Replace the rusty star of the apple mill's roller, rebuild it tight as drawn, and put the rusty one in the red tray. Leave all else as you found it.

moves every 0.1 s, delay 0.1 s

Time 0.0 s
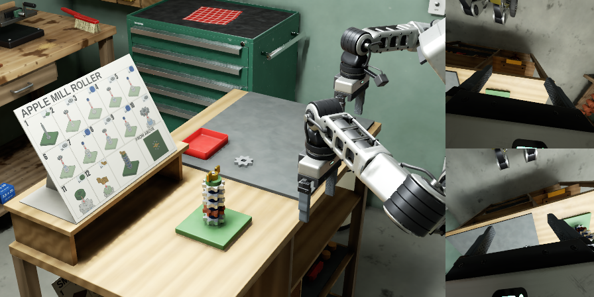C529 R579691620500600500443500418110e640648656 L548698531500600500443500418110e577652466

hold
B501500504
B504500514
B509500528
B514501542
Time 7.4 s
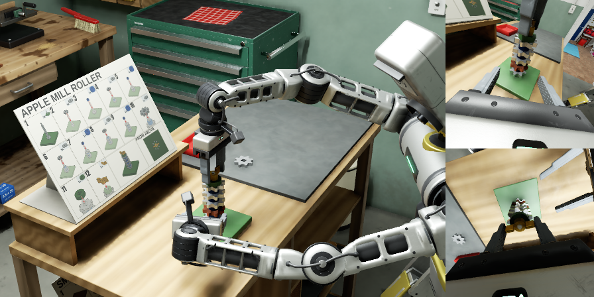C529 R491716593500600500448500415057e553668628 L487731571516531594599500483080e548715505

hold
R500500500500494500500e501497499
R500500500500481500500
R500500500500470500500
R500500500500465500500
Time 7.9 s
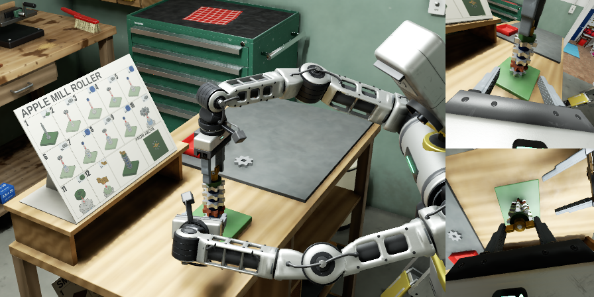C529 R491716593500600500459500409057e553667628 L487731572516531594599500483080e548715505

R500500500500470500500
R500500500500484500500
hold
hold
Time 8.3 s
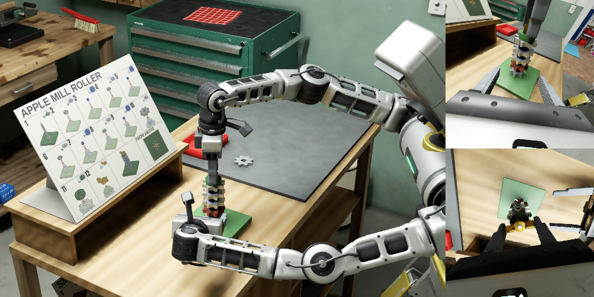C529 R491716593500600500497500400057e553668628 L487731572516531594599500483080e548715505

R500500500500500500513
hold
hold
hold
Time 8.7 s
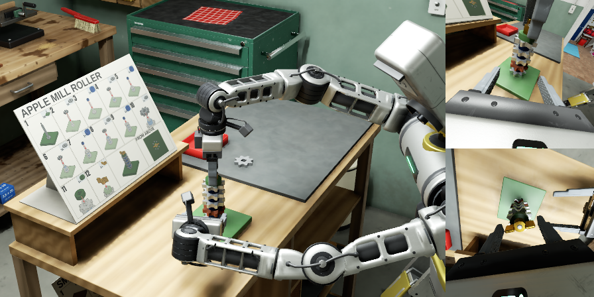C529 R491716593500600500498500400070e553668628 L487731571516531594599500483080e548715505

L500500501
R506495501 L502503510
R515490503 L505506523500499499500
R516491514 L508509535500498499500
R512496525 L508511542500498500500
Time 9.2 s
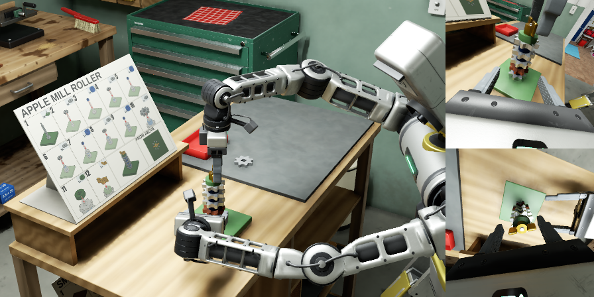C529 R495713594500600500498500400070e554666632 L488733578516531594599500484080e549716507

R506500529500503499500 L507510541
R502500526500508499500 L506507535
R495500520500510500500 L505504528
R487500515500510500500 L504502523500499500487
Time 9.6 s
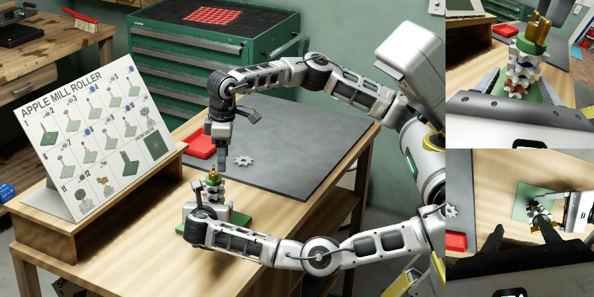C529 R497713605500600500490500400070e558665643 L491737595514531594599500485080e550719515

R482500506500510500500 L502501515
R480500497501511500500 L501501505500500500464
R484501486501511500500
R492500478500511500500 L500500500
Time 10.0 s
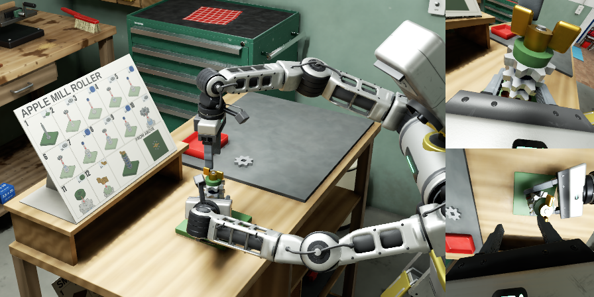C529 R490713607500600500477500403070e555667637 L492737600514531594599500486057e551718519

R503500476500510501500
R513500476500510500500e504491501
R521500484500510500500
R527500493500510500500
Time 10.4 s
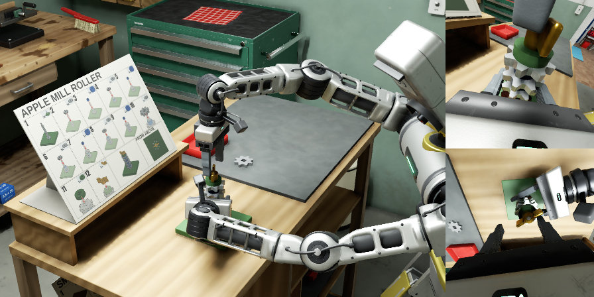C529 R492713597500600501460501408070e554666631 L492737600514531594599499485057e551718519

R526499505499510500500
R521499515499510499500
R510499520500510499500
R500499523500511499500
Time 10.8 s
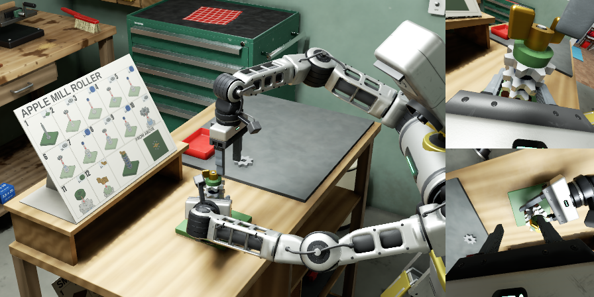C529 R501713600500600500447500415071e559662642 L492737600514531594599500485057e551718519

R489500518500511500500
R482500510501511500500
R480500498501510500500
R481500487500510500500
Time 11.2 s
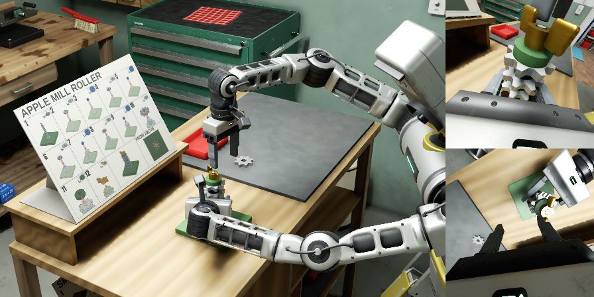C529 R497712606500600500434500425070e559663643 L492737600514531594599500486057e551718519

R489500479500510500500
R497501473500511501500
R509500474500511501500
R519499479500510500500
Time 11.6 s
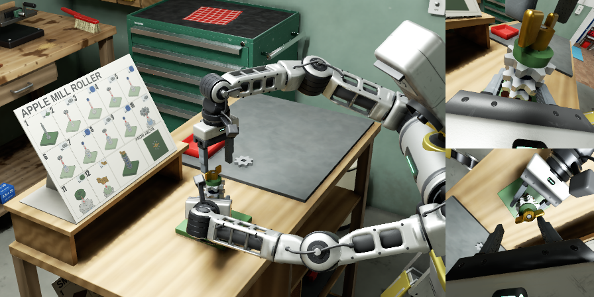C529 R493712597500600500423500436070e555664633 L492737600514531594599499485057e550718519

R524499490500509500500
R525500500499510500500e511487521
R520500511499510500500
R514499518500510499500
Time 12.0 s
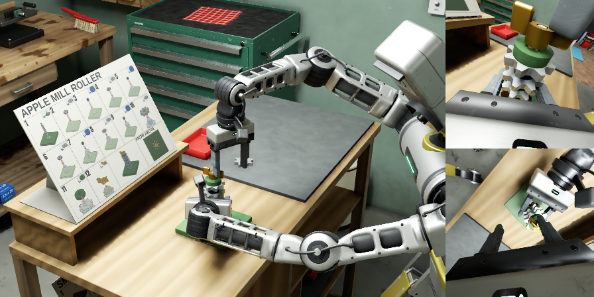C529 R503712594500600500414500449071e558660638 L492737600514531594599499485057e551718519

R502499521500510499500
R491500518500510500500
R482500511500511500500
R477500501500511500500
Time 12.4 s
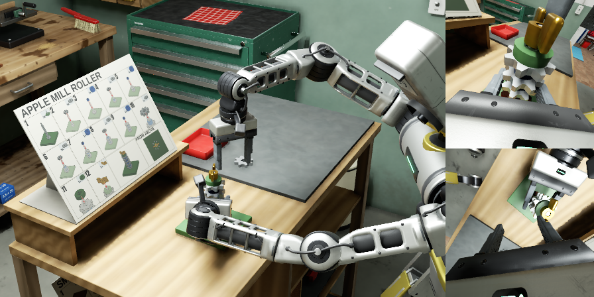C529 R503712601500600500408500462070e561659644 L492737600514531594599500486057e551718520

R480500489501511500500
R484501480501511500500
R494500474500510500500
R504500472500510501500
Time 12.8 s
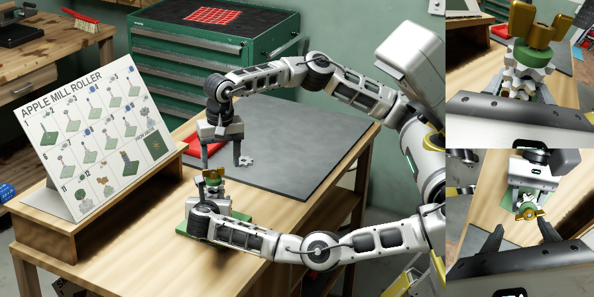C529 R495712596501600500402501478070e557662634 L492737600514531594599500486057e551718519

R514499477500510501500
R522499485499509500500
R523500498499510500500
R522500507500510500500
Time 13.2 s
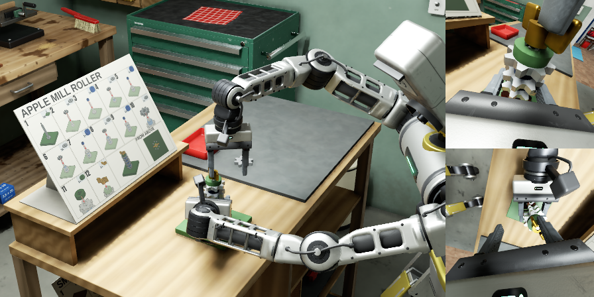C529 R502712588500600500400500493071e557659633 L492737600514531594599499485057e551718520

R513500516500510500500
R503499520500510499500e507495514
R491499519500511499500
R482499514500511500500
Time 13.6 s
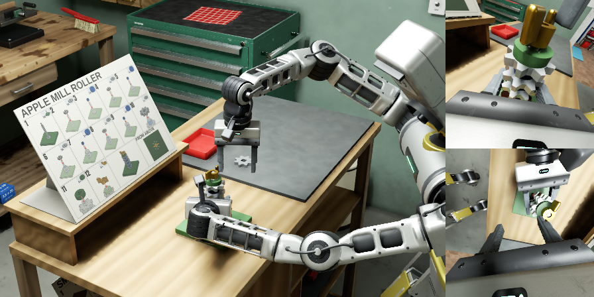C529 R506712594500600500400500508070e561656640 L492737600514531594599500486057e551718520

R477500503500511500500
R475501494501511500500
R481501482500510500500
R490500474500510501500
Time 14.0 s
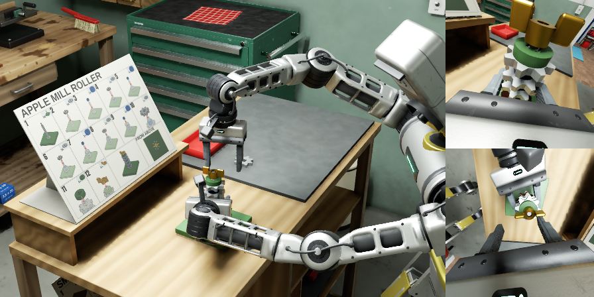C529 R496712594501600500403501524070e558659634 L492737600514531594599500486057e551718520

R500500472500510501500
R510500475500510500500
R518500484500510500500
R522499493499509500500
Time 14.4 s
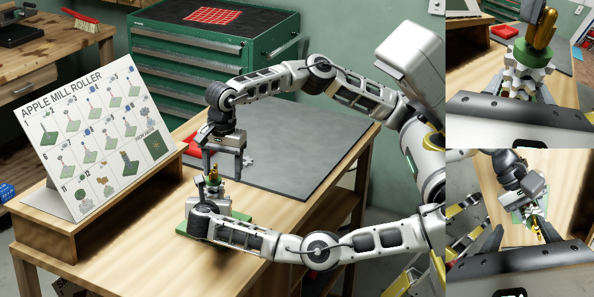C529 R497712584500600501408500539071e556660625 L492737600514531594599499485057e551718520

R521499505499509500500
R515499515500510500500
R504499520500511500500
R493499521500511500500
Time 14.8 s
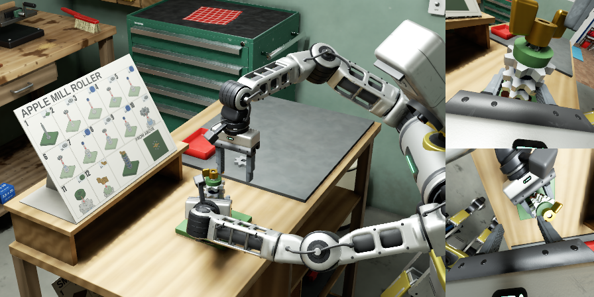C529 R505711587500600500414500552070e559656633 L492737600514531594599500486057e551718520

R483500516500507500500
R476501510
R476501508 L500498500
R479500510 L500496500
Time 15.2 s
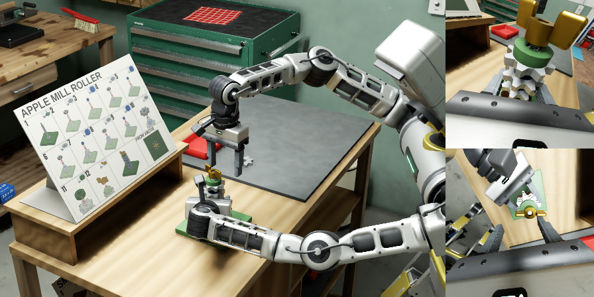C529 R497711593500600500419500559070e558658633 L492737600514531594599499486057e551718520

R484500504 L500493500
R489500495 L500490500
R495500492 L500491499
hold
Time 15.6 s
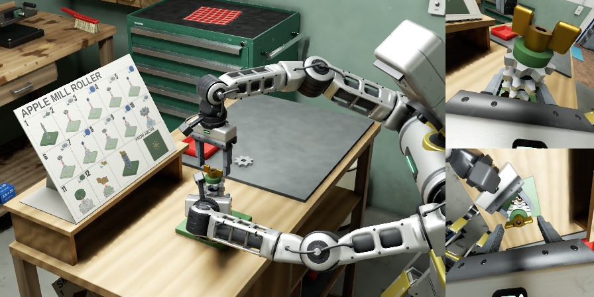C529 R491712593500600500419500559070e555662627 L492735600514531594599499486057e550718519

L500497500
hold
R501499500500501500508
R503498506498504503500
